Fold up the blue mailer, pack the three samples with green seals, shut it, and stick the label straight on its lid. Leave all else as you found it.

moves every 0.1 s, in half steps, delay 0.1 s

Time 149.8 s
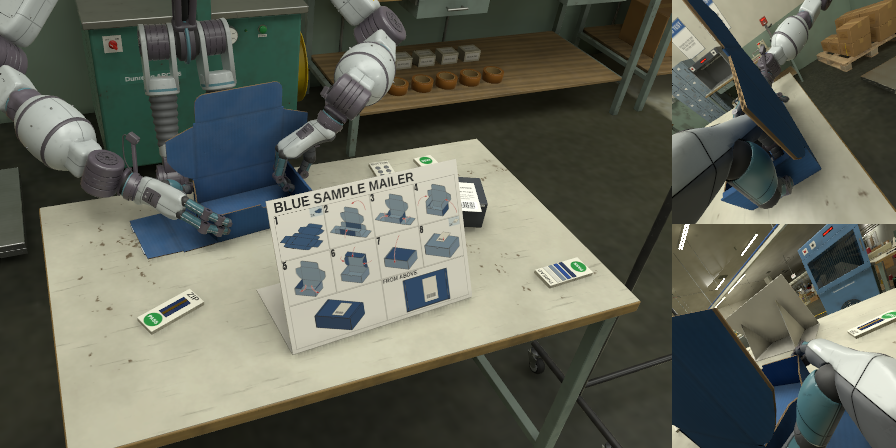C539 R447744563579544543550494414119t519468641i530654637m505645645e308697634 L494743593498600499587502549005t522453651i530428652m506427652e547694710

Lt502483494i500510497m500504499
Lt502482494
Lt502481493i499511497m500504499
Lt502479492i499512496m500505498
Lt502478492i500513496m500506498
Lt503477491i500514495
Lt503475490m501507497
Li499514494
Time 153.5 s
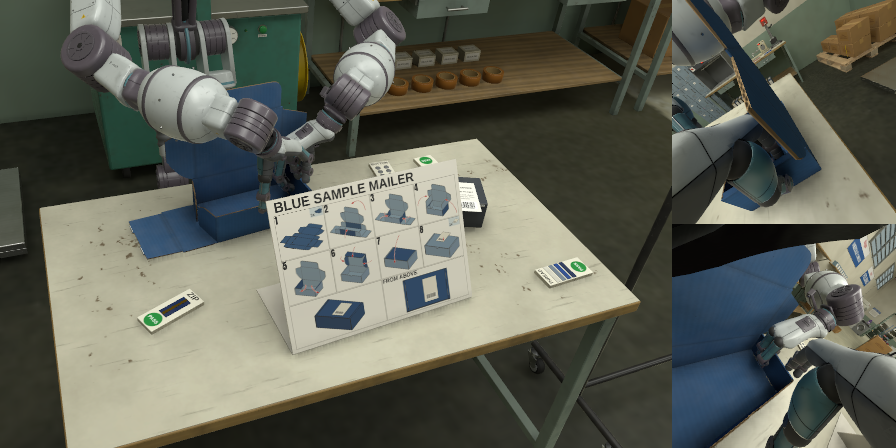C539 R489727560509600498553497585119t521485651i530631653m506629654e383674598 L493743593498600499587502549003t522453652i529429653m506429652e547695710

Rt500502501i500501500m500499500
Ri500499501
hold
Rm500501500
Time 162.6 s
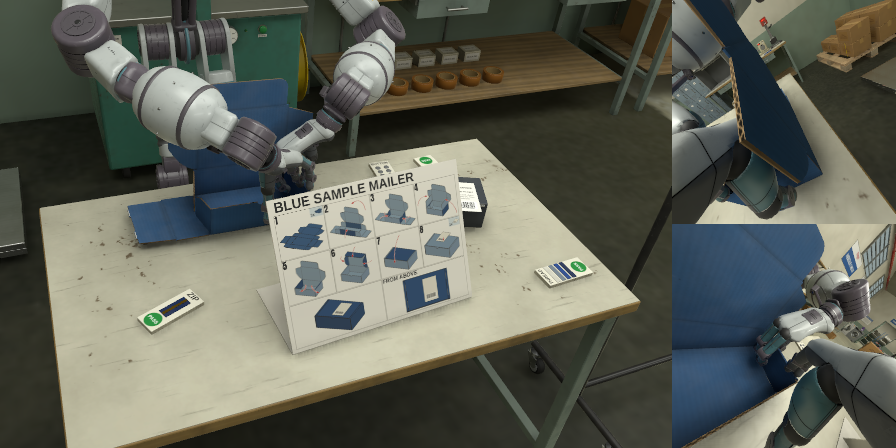C539 R489733560514599502552491585119t521488652i530628654m504631654e380661591 L493743593498600499587502549032t522469652i530417654m505417654e547695710

hold
Rm503489503
Ri499502499m503489503
Ri499503499
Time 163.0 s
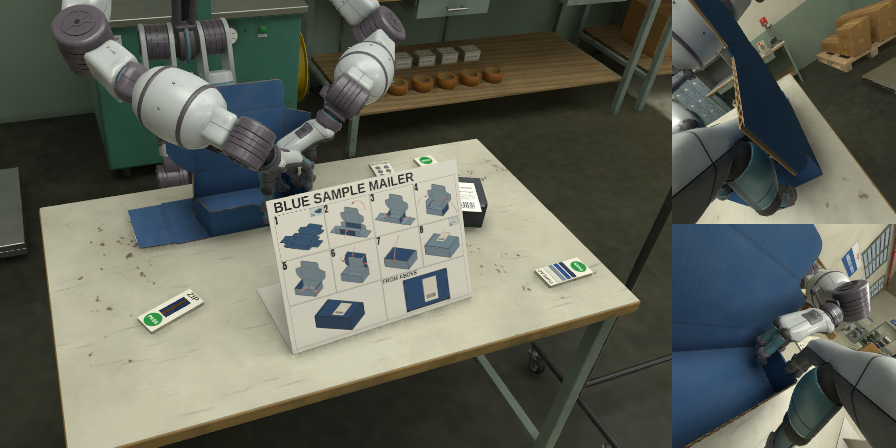C539 R489733560514599502552491585119t521488652i531626655m505630654e380661591 L493743593498600499587502549031t522468653i530416654m505416654e547695710

Rm503489503
hold
Ri499503499m503489503
Ri500501500
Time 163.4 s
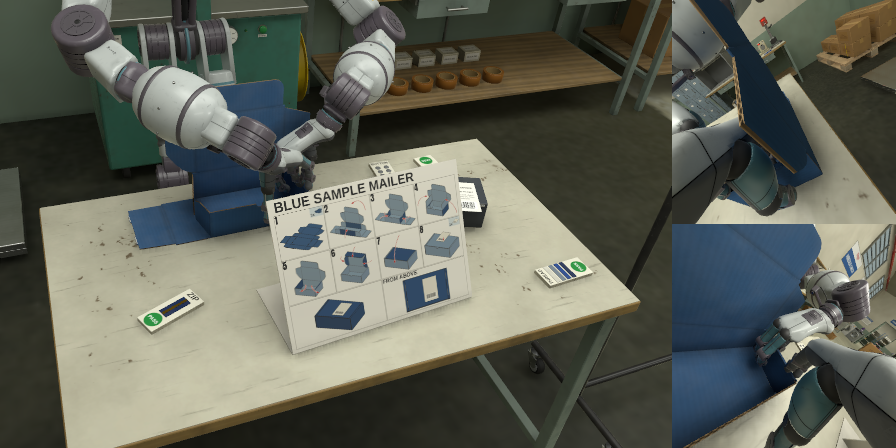C539 R489733561514599502552491585119t521488652i530629654m506629654e380661591 L493743593498600499587502549031t522468653i530416654m505416654e547695710

R498526500i499500500
R500508500i500499500m502489502
R502488500
R504476501e501470488
R504468501
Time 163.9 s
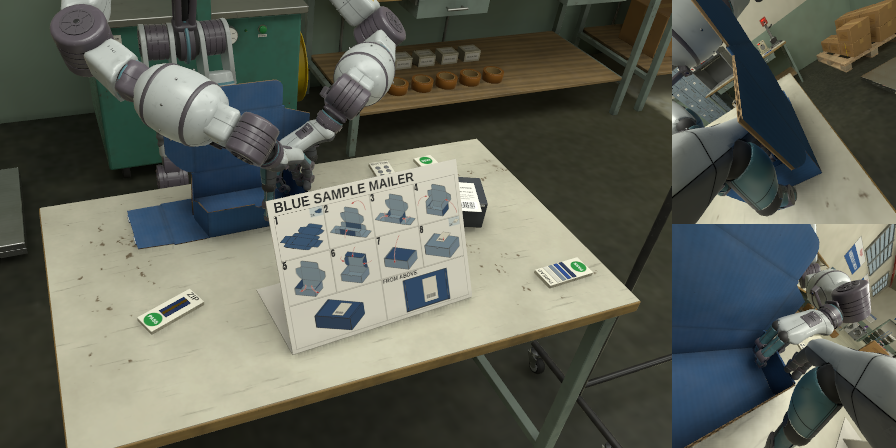C539 R490731561511599500552494585115t521488652i530627654m508620656e380660590 L493743593498600499587502549031t522468653i530416654m505416654e547695710

R502478502m499506499
Rm498509498
Rm498509498
hold
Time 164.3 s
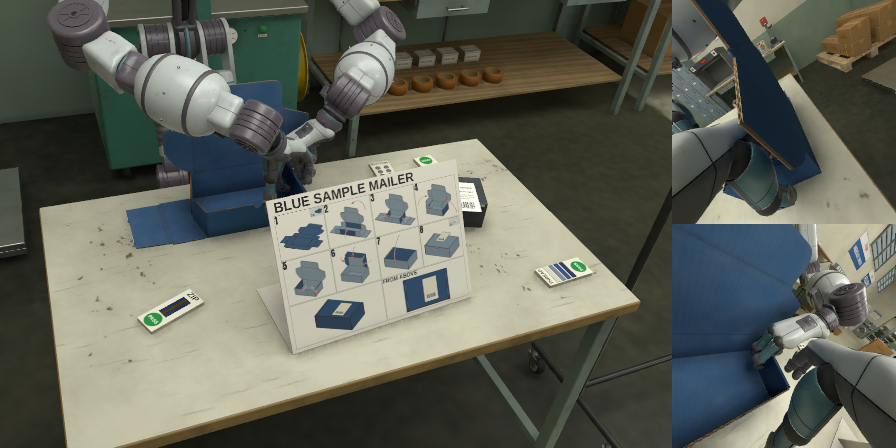C539 R490727561510599498552497586118t521488652i530628654m507625655e379656589 L493743593498600499587502549031t522468653i530416654m505416654e547694710

hold
hold
R498504502 L500504502
R498506502
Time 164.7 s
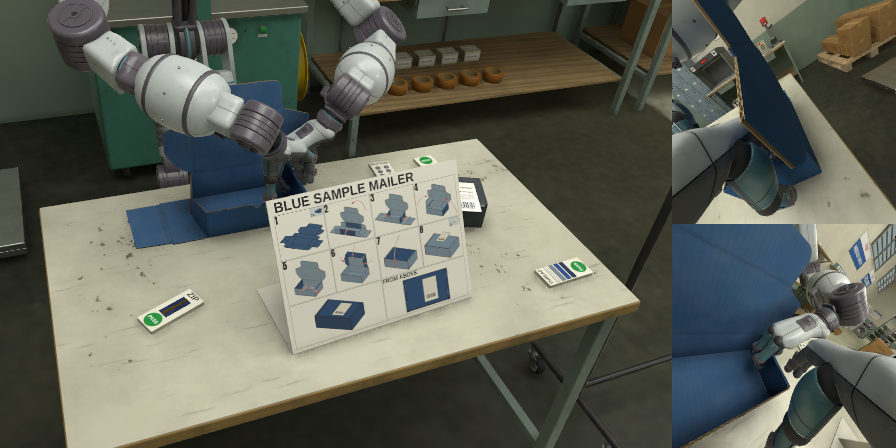C539 R490727561510600498551497586119t521488652i530628654m506628654e379656589 L493743592498600499587502549031t522468653i530416654m505416654e547694710

L500504502
hold
hold
R474474486 L494506490507504495500t500501500i500499500m500499500
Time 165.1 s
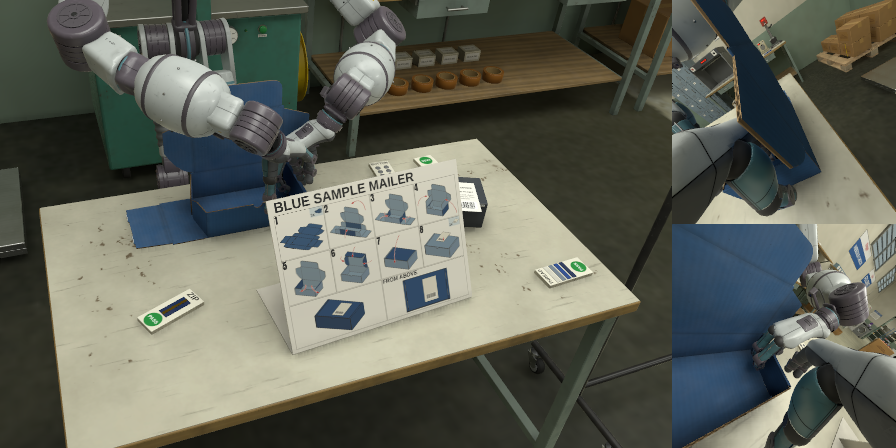C539 R490728561510600498551497586119t521488652i530628654m506628654e379656589 L493743593498600499587502549031t522468653i530416654m505416654e547694710

R443450471502502500500i500498501m500498500 L488508481514508493500m500498500
R399458459513516495500t500503501e402492490 L485506474516510491500t500504500i500496500m500496500
R365490461527530490500i500496501m500496501e368518505 L483510474516510491500t500502500i500499500m500498500
R348510463531538489500t500503501i500496500m500496500e350534517 L485512476516512491500t500504500i500496500m500496500
